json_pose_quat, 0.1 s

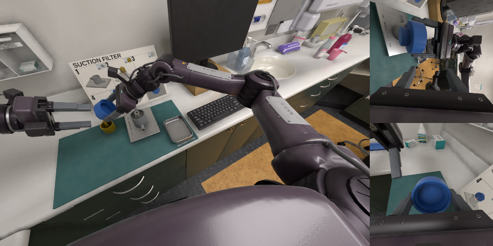R 532 173 199, 3 86 -50, 100 3 10, 80. L 448 201 261, 21 -87 -45, -8 -48 87, 72. Base. Camera 128 -19 548, 59 -17 -79, -28 -96 0
{"right": {"position": [0.532, 0.173, 0.199], "rotation": [0.327, -0.587, -0.637, -0.377], "gripper": 0.080}, "left": {"position": [0.448, 0.201, 0.261], "rotation": [0.510, 0.853, 0.018, 0.111], "gripper": 0.072}, "base": [0.000, 0.000, 0.000]}

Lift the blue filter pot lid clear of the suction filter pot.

{"right": {"position": [0.503, 0.144, 0.216], "rotation": [0.437, -0.514, -0.594, -0.438], "gripper": 0.070}, "left": {"position": [0.436, 0.171, 0.273], "rotation": [0.533, 0.836, 0.022, 0.126]}}
